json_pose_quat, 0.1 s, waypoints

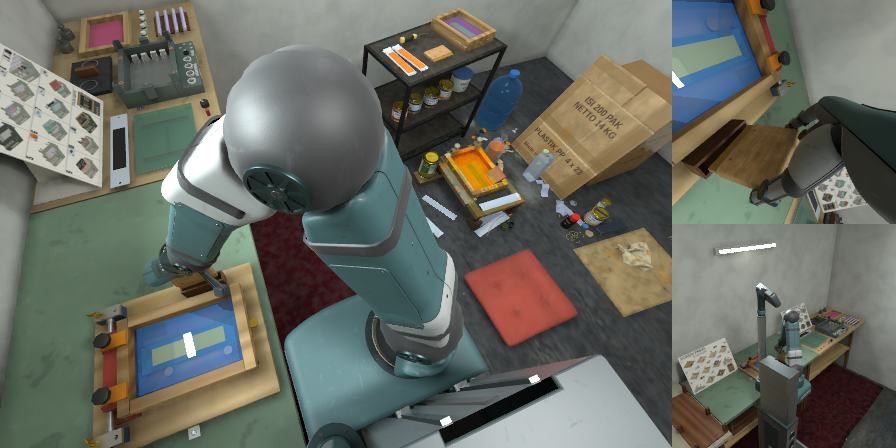R 365 369 132, 51 -10 -86, -1 99 -13, 59, tips 16 -2 125, 16 100 125, 6 45 63. Base. Camera 3 150 766, 47 -18 -87, -35 -94 0
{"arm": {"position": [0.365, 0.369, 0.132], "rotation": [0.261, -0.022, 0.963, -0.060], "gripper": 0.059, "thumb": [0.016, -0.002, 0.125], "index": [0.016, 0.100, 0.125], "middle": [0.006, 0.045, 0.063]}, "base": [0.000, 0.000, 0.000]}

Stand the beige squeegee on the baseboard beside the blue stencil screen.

{"arm": {"position": [0.366, 0.369, 0.118], "rotation": [0.256, -0.023, 0.964, -0.062], "gripper": 0.045, "thumb": [0.018, 0.032, 0.124], "index": [0.016, 0.068, 0.128], "middle": [0.006, 0.044, 0.064]}, "base": [-0.001, 0.000, 0.000]}
